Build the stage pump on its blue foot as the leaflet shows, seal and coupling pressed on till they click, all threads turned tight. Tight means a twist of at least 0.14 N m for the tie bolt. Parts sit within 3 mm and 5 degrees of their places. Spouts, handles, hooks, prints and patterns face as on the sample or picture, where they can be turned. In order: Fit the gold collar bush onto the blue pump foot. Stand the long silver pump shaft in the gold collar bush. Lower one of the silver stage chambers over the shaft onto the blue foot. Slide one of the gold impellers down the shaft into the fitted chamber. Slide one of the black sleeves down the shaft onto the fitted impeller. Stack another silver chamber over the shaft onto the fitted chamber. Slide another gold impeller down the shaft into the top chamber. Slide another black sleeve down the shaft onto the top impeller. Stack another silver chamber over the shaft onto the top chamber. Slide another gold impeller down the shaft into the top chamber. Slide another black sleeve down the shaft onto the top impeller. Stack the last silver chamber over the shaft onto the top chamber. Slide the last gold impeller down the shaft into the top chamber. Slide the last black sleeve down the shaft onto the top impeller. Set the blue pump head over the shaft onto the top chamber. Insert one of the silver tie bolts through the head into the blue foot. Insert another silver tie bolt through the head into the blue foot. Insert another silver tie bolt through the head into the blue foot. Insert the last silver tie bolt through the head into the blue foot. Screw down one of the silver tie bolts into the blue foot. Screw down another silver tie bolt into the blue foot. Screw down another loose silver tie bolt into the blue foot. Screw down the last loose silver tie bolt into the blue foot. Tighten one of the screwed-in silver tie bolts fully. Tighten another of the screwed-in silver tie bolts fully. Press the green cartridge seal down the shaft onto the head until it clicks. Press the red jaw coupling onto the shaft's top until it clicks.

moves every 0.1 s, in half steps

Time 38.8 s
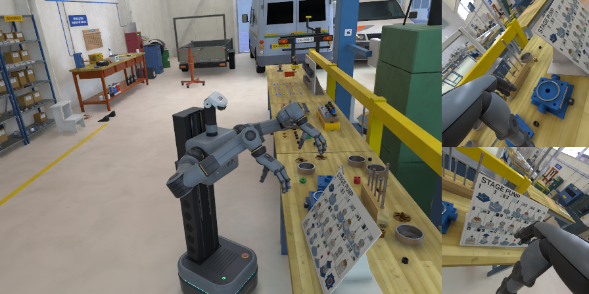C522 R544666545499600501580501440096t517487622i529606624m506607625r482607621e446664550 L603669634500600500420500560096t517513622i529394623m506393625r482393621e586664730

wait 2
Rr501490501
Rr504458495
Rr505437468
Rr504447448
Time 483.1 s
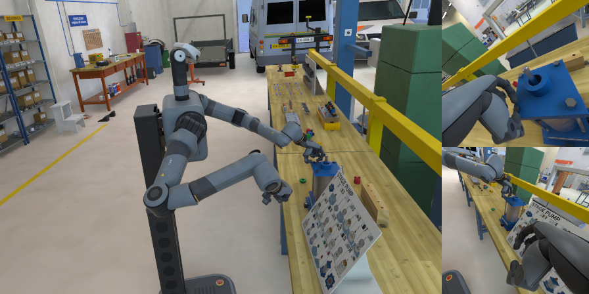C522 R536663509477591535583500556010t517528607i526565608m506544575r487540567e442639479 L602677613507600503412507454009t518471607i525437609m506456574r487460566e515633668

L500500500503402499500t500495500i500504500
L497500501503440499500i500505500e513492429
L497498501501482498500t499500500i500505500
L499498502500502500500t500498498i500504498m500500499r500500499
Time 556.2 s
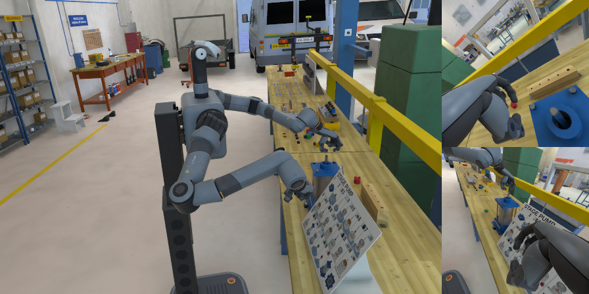C522 R557664512475591535583501556010t517528607i526565608m506544575r487540567e459638482 L623665616506600501401506488011t518473608i526435609m506456575r487460566e533620683

hold
hold
hold
hold
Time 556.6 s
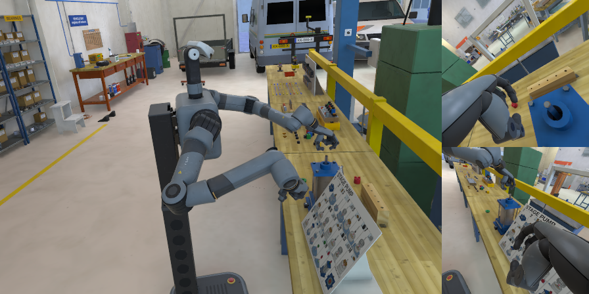C522 R551663511477591535583499556010t517528607i526565608m506544575r487540567e459638482 L617662615509600501401509489011t518473608i526435609m506456575r487460566e533620683

hold
hold
hold
hold
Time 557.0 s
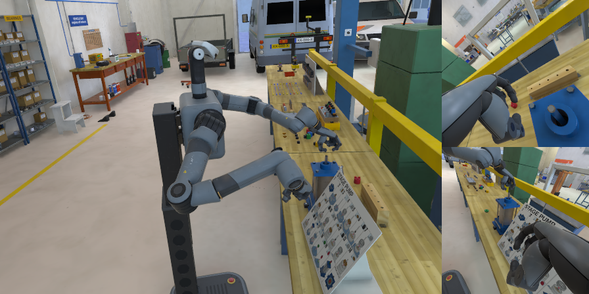C522 R554663512476591535583500556010t517528607i526565608m506544575r487540567e459638482 L620664616507600501401508488011t518473608i526435609m506456575r487460566e533620683

L491494499
L502502501t500499499i500501499
L509506501500504500500t500497499i500503499m500500498r500500499
L512508495500510500500t500500499i500501500m500500499r500500501
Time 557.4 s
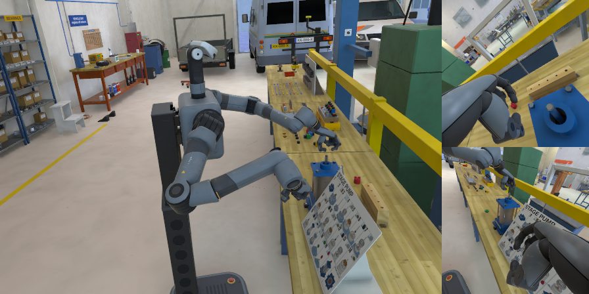C522 R554663511476591535583500556010t517528607i526565608m506544575r487540567e459638482 L620664615508600501401508491009t518471607i526436608m506456574r487460566e533620683

L513510494500516500500t500497499i500503499m500500499r500500499
L513510489500520500500t500501501i500499501m500500501r500500501
L517512487500520500500t500501501
L520514489500518500500
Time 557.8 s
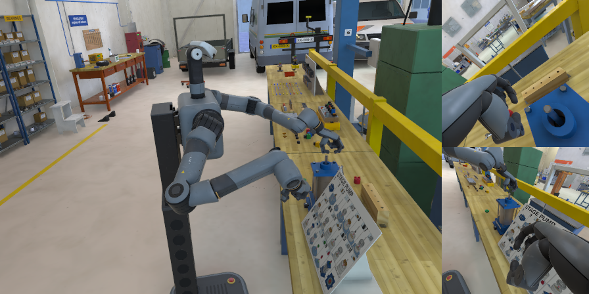C522 R553663511477591535583500556010t517528607i526565608m506544575r487540567e459638482 L623667613508600500400508504009t518471608i526436609m506456575r487460567e533620682

L517512494498512499500
L508508498498506499500
hold
hold
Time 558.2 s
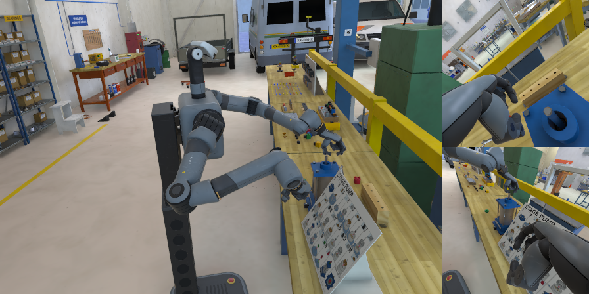C522 R554663512477591535583500556010t517528607i526565608m506544575r487540567e459638482 L625668612508600499401508509010t518472608i526436609m506456575r487460567e534621681

L500498500500500500500
hold
L500500500
L501506498
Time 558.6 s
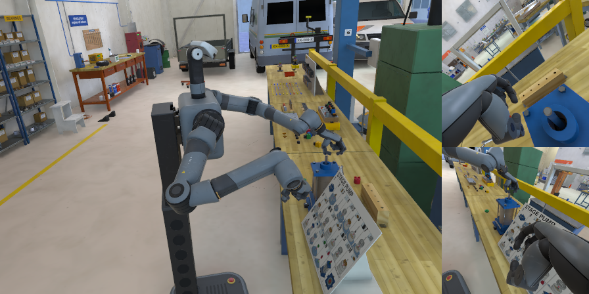C522 R554663511477591535583500556010t517528607i526565608m506544575r487540567e459638482 L625668612508600499401508509010t518472608i526436609m506456575r487460567e534620681

L504518493500502500500
L503526490
L501524494
L501518498
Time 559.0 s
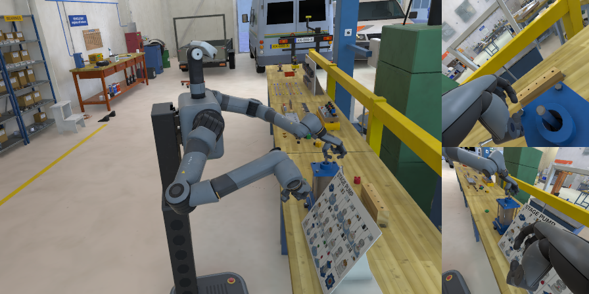C522 R554663511477591535583500556010t517528607i526565608m506544575r487540567e459638482 L626673611508600499401508510010t518472608i526436609m506456575r487460567e534622679

L500512500
L500510500
L500510500
L500512500
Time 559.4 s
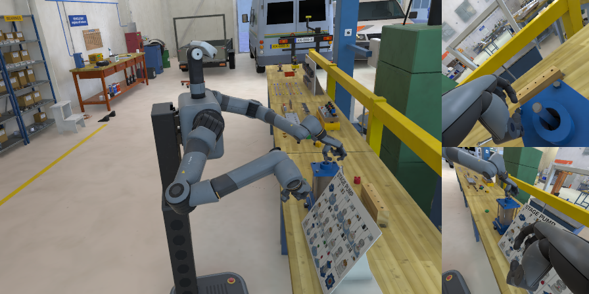C522 R553663512477591535583500556010t517528607i526565608m506544575r487540567e459638482 L626675611508600499401508510010t518472608i526436609m506456575r487460567e534624678

L499512502
L499510502t500495500i500505500
L502506501
L503502499i500505500
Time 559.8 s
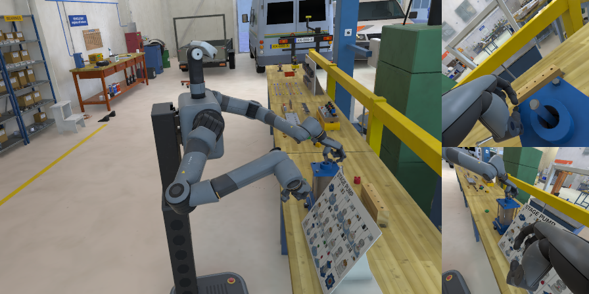C522 R554663512477591535583500556010t517528607i526565608m506544575r487540567e459638482 L626677611508600499401508510004t518468608i525440609m506456575r487460567e533625678

L503500499502504501500i500505500
L501500498502506501500t500502499i500501499
L500500500500508500500t500500498i500503498m500500499r500500499
L502500501499524502500t501497498i500504498m500500498r500500498e499486513
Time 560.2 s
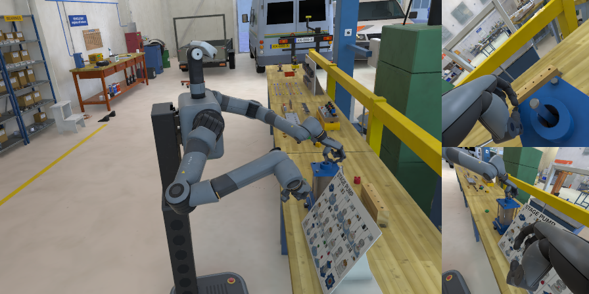C522 R554663511477591535583500556010t517528607i526565608m506544575r487540567e459638482 L626677611507600499402507516002t518468607i525443608m506456574r487460566e534624678

L502500501499556502500t500496499
L501500498500580500500m500500498r500499498
L500502500500580500500t500496499i499504499
L502502501500574500500t501495498i500505498m500500498r500500498
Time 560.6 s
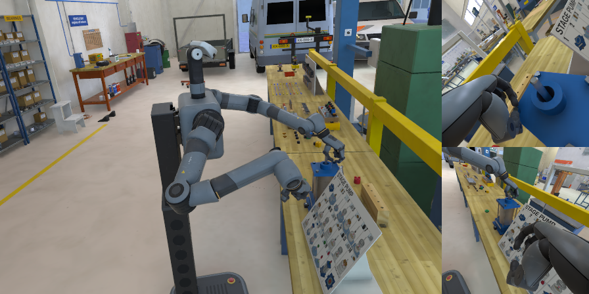C522 R553663512477591535583500556010t517528607i526565608m506544575r487540567e459638482 L627677610505600496423507564001t517468607i525443608m506456572r487459564e535618681

L503502499500570500500t501498499i500503499m500500499r500501500
L503502499500570500500t500501500i500500499m500500501
L501502498499570502500i500499500r500500501
L498500499499554502500t499502500i500498500
